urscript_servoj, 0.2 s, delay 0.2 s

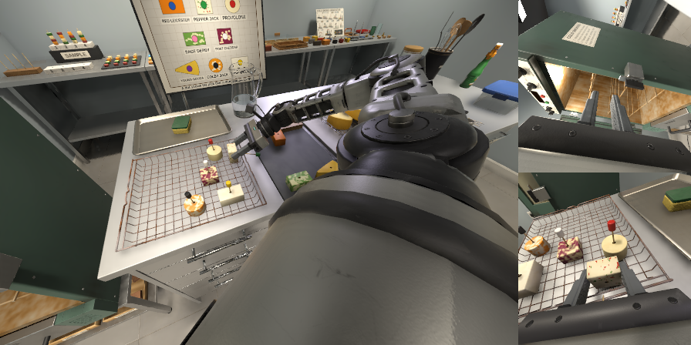R joints 67 87 -99 89 -15 40 -103, 439 -389 42, 53 65 -54, 77 -63 0, 50. L joints 7 63 -57 142 124 69 4, 397 216 140, 100 0 0, 0 0 -100, 22. Torso joints 471. Base. Head -54 48. Camera 86 -63 442, 40 -54 -74, -80 -59 0
servoj([1.1703, 1.5108, -1.7295, 1.5575, -0.2621, 0.6979, -1.7912]) # right
rq_move(139) # right
servoj([0.1257, 1.1024, -1.0012, 2.4706, 2.1675, 1.2124, 0.0783]) # left
rq_move(204) # left
set_torso([0.471])
set_base([0.000, 0.000, 0.0000])
set_head([-0.9341, 0.8329])

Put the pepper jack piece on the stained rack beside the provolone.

servoj([1.2074, 1.5436, -1.7024, 1.6005, -0.3653, 0.7081, -1.6775]) # right
rq_move(145) # right
servoj([0.1244, 1.1046, -1.0008, 2.4723, 2.1667, 1.2130, 0.0799]) # left
set_base([0.000, 0.000, 0.0002])
